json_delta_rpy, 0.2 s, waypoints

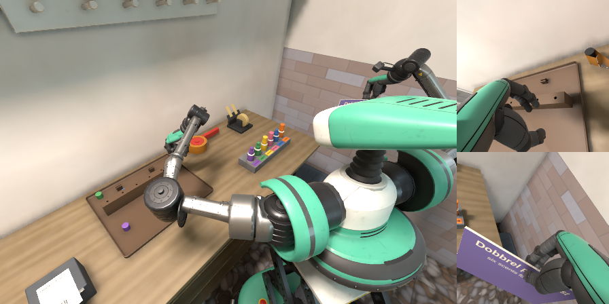R 395 -394 342, 0 0 -100, 94 -33 0, 0, tips 16 39 124, 25 51 126, 5 52 125, -10 43 56, -22 42 51. L 544 399 157, -8 3 -100, -54 -84 1, 36, tips 14 -22 124, 24 -72 126, 6 -72 125, -10 -40 66, -21 -39 60. Base. Camera -159 440 717, 72 -27 -63, -34 -94 2

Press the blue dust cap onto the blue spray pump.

{"right": {"position": {"x": -0.1, "y": 0.4, "z": 0.4}, "thumb": {"thumb_x": 3.9, "thumb_y": 21.9, "thumb_z": -9.0}, "index": {"index_x": -3.8, "index_y": -11.4, "index_z": -5.1}, "middle": {"middle_x": -0.4, "middle_y": -8.3, "middle_z": -4.2}, "ring": {"ring_x": -0.3, "ring_y": -0.6, "ring_z": 0.3}, "little": {"little_x": 0.4, "little_y": 0.0, "little_z": 0.0}}, "left": {"position": {"x": -2.6, "y": 52.4, "z": -14.3}, "rotation": {"roll": 1.0, "pitch": 1.1, "yaw": 7.5}, "grip": 0.40, "thumb": {"thumb_x": 0.1, "thumb_y": 1.8, "thumb_z": -0.1}, "index": {"index_x": 0.0, "index_y": -1.3, "index_z": 0.0}, "middle": {"middle_x": 0.0, "middle_y": -1.6, "middle_z": 0.0}, "ring": {"ring_x": 0.0, "ring_y": 0.0, "ring_z": 0.2}, "little": {"little_x": 0.5, "little_y": -0.1, "little_z": -0.5}}, "base": {"forward": -0.1, "left": 0.1, "turn_left": 0.0}}
